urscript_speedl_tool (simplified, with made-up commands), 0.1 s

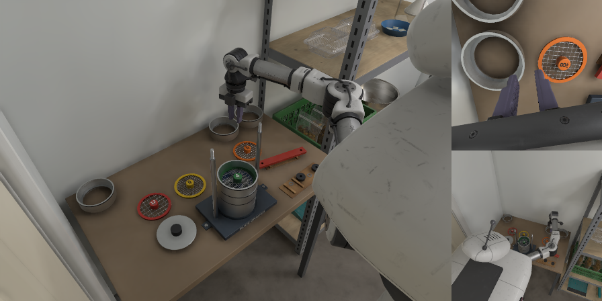R 25 701 929, 0 100 -2, 82 -1 -58, 24. Base. Camera 809, -1 68 73, 100 2 0

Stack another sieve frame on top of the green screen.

speedl(in_tool([0.033, -0.016, 0.093, -0.02, 0.01, -0.08]), a=5)
rq_move(200)
set_base([0.000, 0.000, 0.00])
